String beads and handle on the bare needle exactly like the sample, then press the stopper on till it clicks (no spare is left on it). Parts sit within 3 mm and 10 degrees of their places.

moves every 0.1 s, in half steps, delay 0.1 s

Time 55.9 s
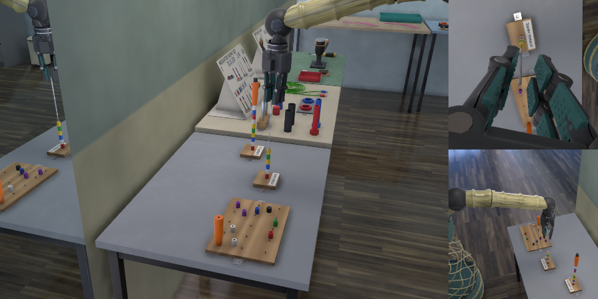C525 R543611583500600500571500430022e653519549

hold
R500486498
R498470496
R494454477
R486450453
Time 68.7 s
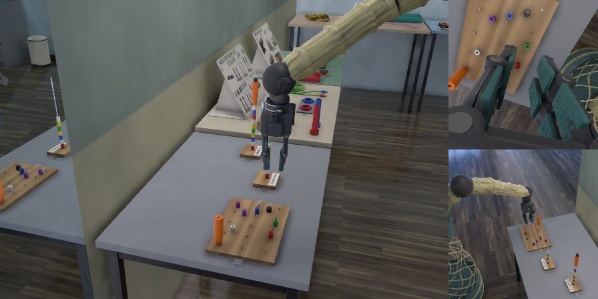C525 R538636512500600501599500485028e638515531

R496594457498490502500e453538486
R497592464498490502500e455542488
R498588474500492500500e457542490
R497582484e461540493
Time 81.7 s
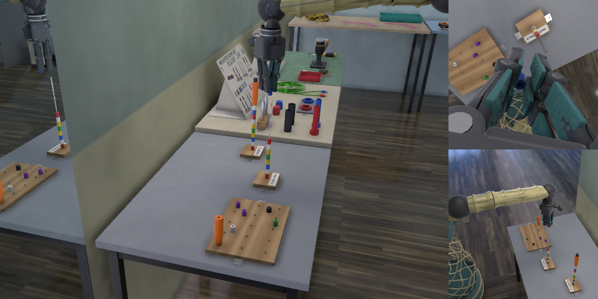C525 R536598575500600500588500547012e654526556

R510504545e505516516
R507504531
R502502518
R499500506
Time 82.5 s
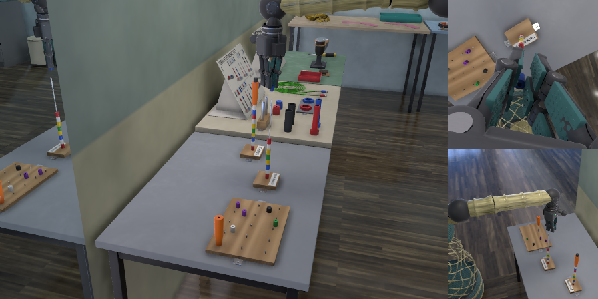C525 R538599584500600500588500547012e655529559

R503518494
R503524494
R502524496
R500522498
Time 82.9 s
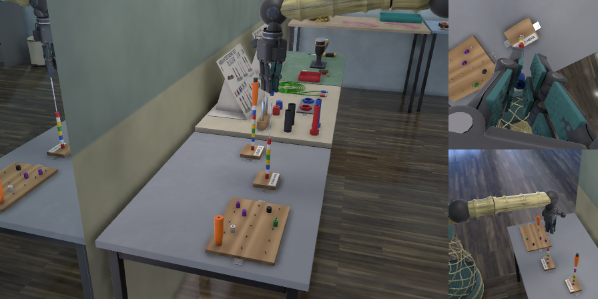C525 R538603584500600500588500547012e655529559

R500520500
R500522500
R500526500500500500510
R500524498
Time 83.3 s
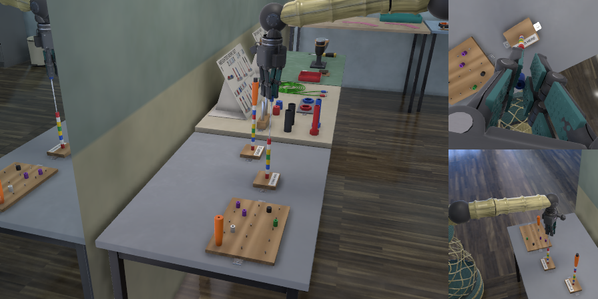C525 R538608584500600500588500547012e655530560

R500518498
hold
hold
hold
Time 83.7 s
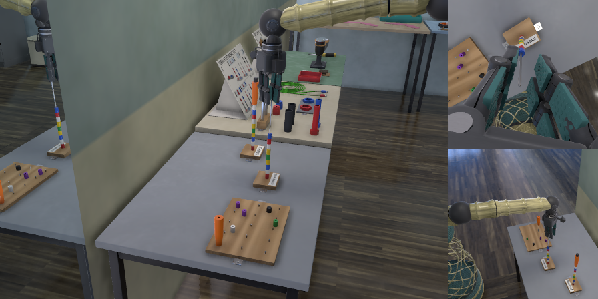C525 R538611584500600500588500547022e655531561

hold
hold
R500488500500500500506e502502504
R498474496e502498500
R492456479
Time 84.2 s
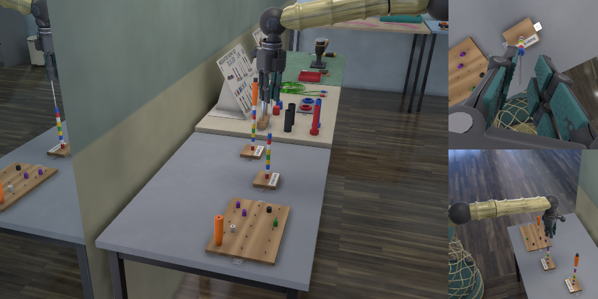C525 R538609584500600500588500547028e655532561

R484448458
R474464431
R466490411e473484468
R462510402e469490469
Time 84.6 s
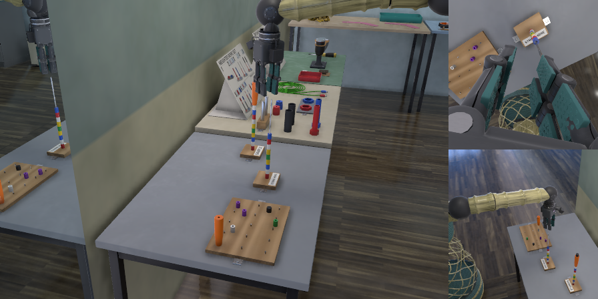C525 R535601575500600500588500547028e653527556

R462522404e465494469
R462528404e463498469
R464536407e461502468
R466544411e459506468
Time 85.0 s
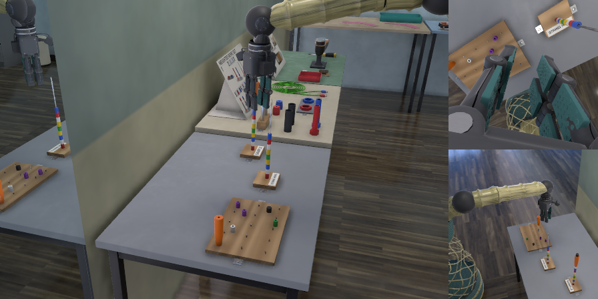C525 R526606552500600500588499547028e645526549

R467550413e458510470
R467556417e456514470
R469562421e456518470
R470568425e456522472
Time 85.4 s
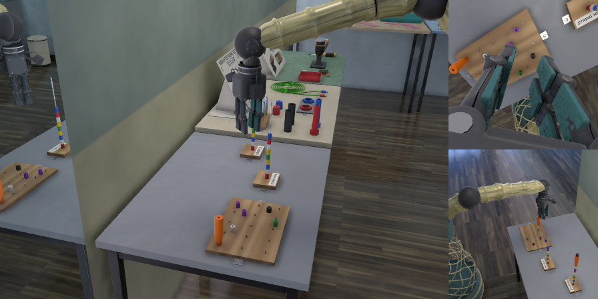C525 R519618533501600500588499547028e636528542

R474572429e456526474
R476578436e456530474
R477584440e456534476
R479586446e456538478
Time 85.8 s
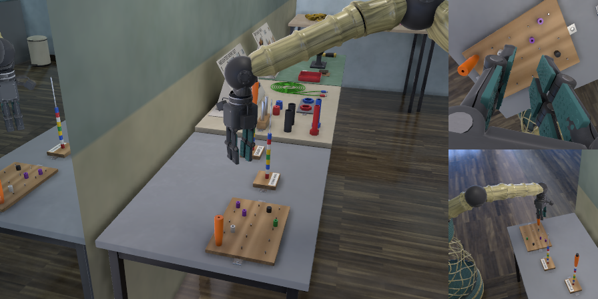C525 R514632520501600500588499547028e626533536

R480590452e458542478
R483594460e461546483
R489594469e463546485
R492588477e469544489
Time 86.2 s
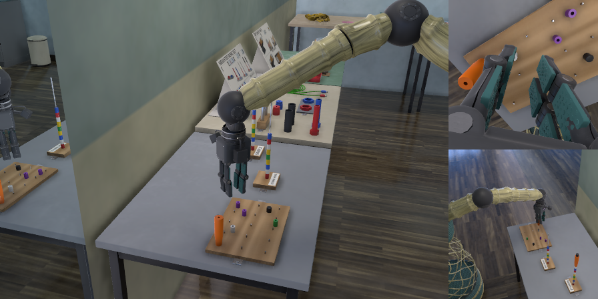C525 R509652509501600500588499547028e616543531

R495580486e474542494
R499570492e480538496
R498558496e486532499
R500546500e486526499
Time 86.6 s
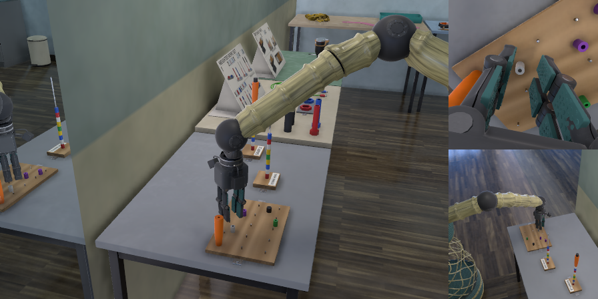C525 R508671506501600500588500547028e610552529

R502536500e492520501
R500524500
R500514500
hold
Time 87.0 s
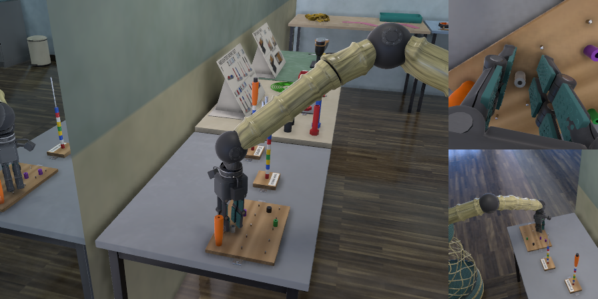C525 R508678506500600500588500547028e608557529

hold
hold
R500500500500500500472
hold
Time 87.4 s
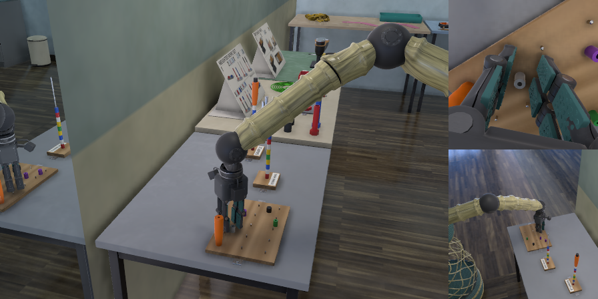C525 R508679506500600500588500547028e608557529

hold
hold
R500492500
R500480500
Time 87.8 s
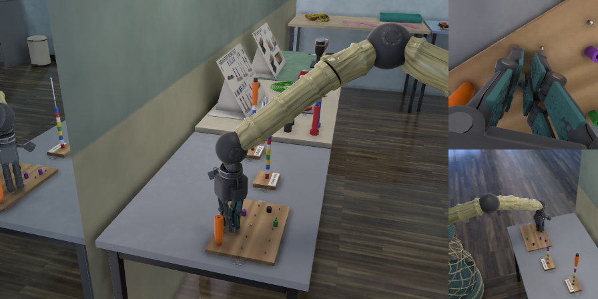C525 R508679506500600500588500547012e608557529

R500456500
R500430500e518460502
R502408504e524452504
R505398508e530448507
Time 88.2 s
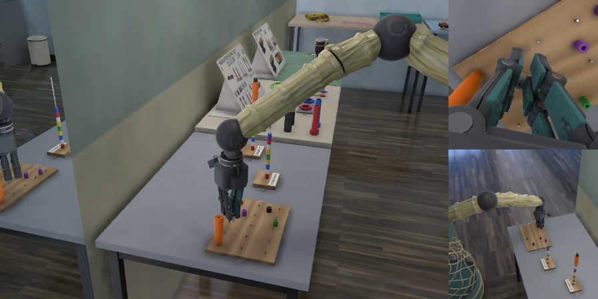C525 R508667506500600500588500547012e610552529

R509394517e533448509
R510394525e537448511
R513398533e539454515
R514400541e541456518
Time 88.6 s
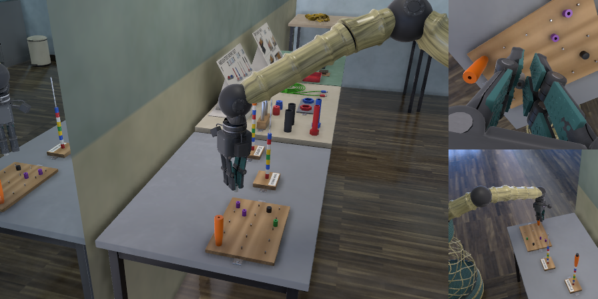C525 R510645511500600500588500547012e618540531

R518404548e542462520
R521406554e544464522
R525414562e544470526
R526422569e544474528
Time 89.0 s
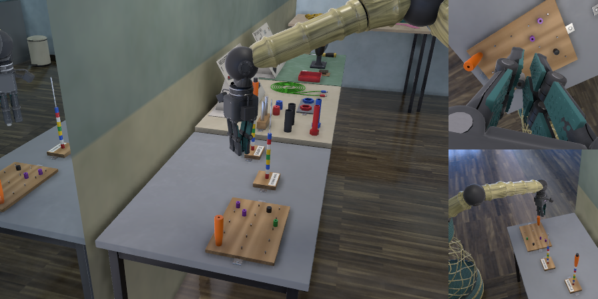C525 R514624522500600500588500547012e627531536

R528428575e544478528
R531436579e544482528
R533440585e544486530
R532448589e541492532
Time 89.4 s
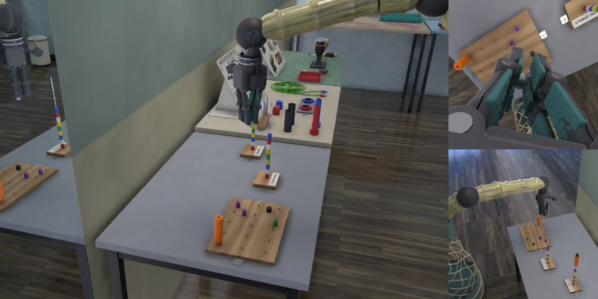C525 R520608538500600500588500547012e637526542

R536458593e539496534
R536466595e539500534
R536474595e535504533
R536482593e533508533
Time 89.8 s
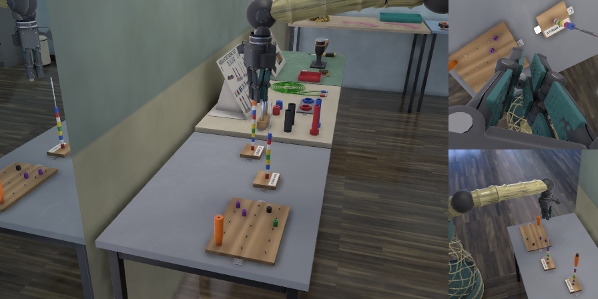C525 R528600559500600500588500547012e646525549

R533490587e529510531
R529498577e522512526
R524500564
R518502548
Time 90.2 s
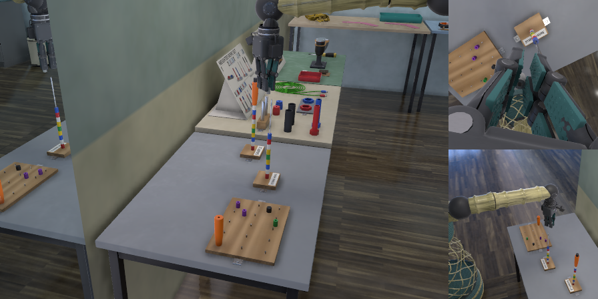C525 R535598577500600500588500547012e653527556

R513502533
R508502521
R505500510
R502500504
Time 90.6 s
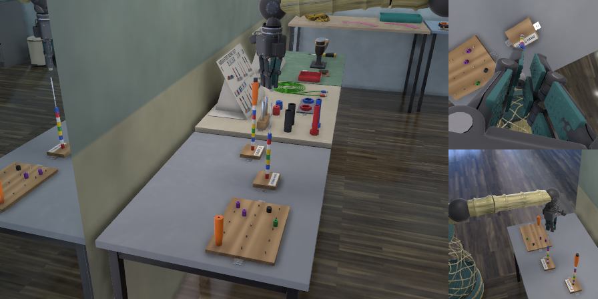C525 R538599584500600500588500547012e655529559

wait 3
R500498498
hold
R498498496
hold
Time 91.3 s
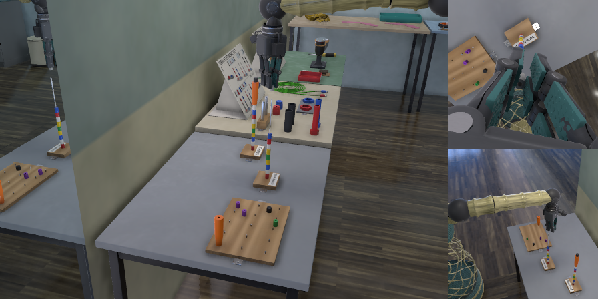C525 R538599585500600500588500547012e655529559

hold
hold
R502508496
R505518494
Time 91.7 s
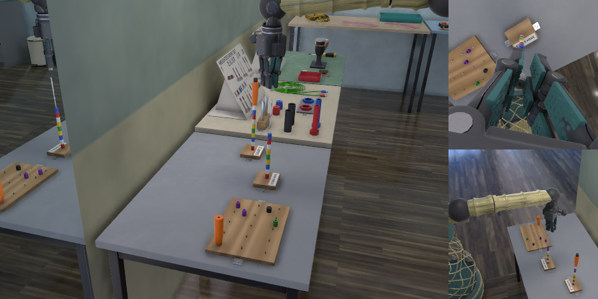C525 R538599584500600500588500547012e655528559

R503524494
R500524496e503510508
R500522498
R500520500
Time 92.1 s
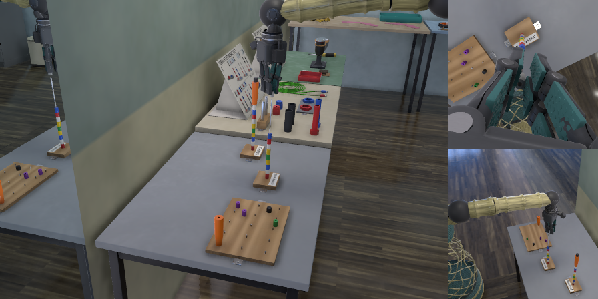C525 R538604583500600500588500547012e655529560

R500522500
R500526498500500500511
R500524498
R502518500
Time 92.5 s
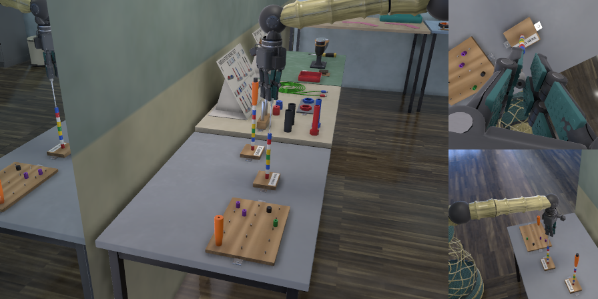C525 R538609583500600500588500547020e655531561

R500508500
hold
hold
hold
hold
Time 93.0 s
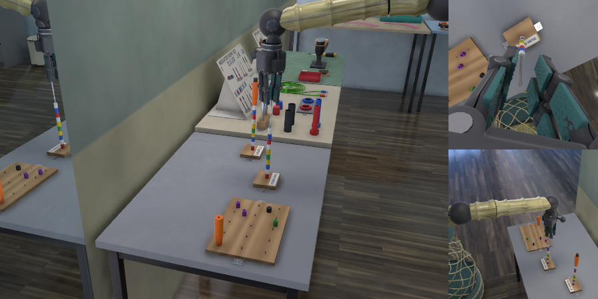C525 R538611583500600500588500547023e655532561

hold
R500486498500500500510
R499470494
R492454475e499484488
R482450448e490480479
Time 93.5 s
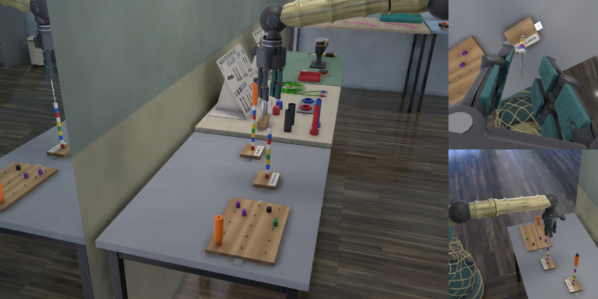C525 R538607583500600500588500547033e655530560

R469466421e479480468
R460490402e467484463
R457506394e463486461
R459512396e461488460
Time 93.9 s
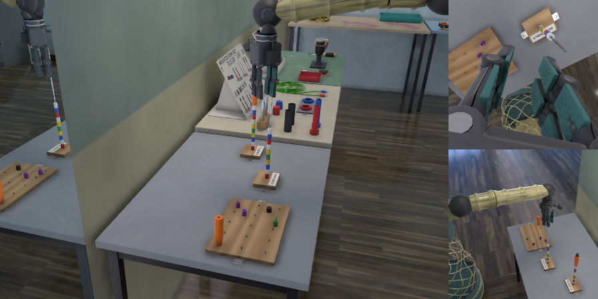C525 R531601565500600500588500547033e651527554

R461518396e459494460
R461522396e457498460
R459528398e457500460
R461532398e455504458
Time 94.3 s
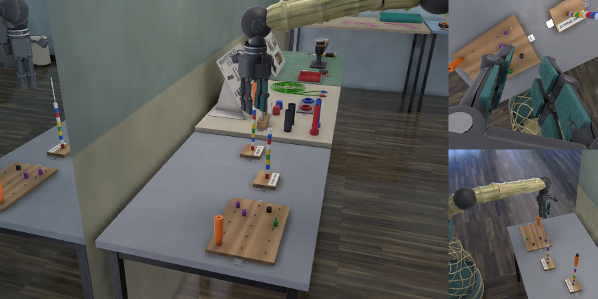C525 R523605545500600500588499547033e642525545

R463536400e453508458
R462540402e453512458
R462546404e452514458
R462552406e452520456
